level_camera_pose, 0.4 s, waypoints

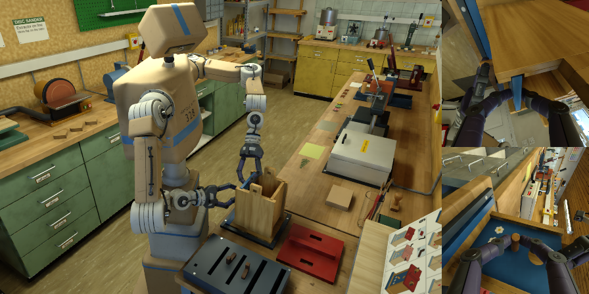R 65 750 907, 88 24 41, 15 -96 24, 9, tips 0 -13 145, 0 12 146. L 103 675 887, -14 77 -62, 83 -25 -50, 4, tips 0 11 144, 0 -10 145. Base. Camera 813, 0 51 86, 100 -1 0
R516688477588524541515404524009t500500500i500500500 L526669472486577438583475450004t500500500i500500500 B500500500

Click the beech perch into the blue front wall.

R516688477588524541515404524000t500505498i500492497 L526669472487577438583474450000t500486493i500519491
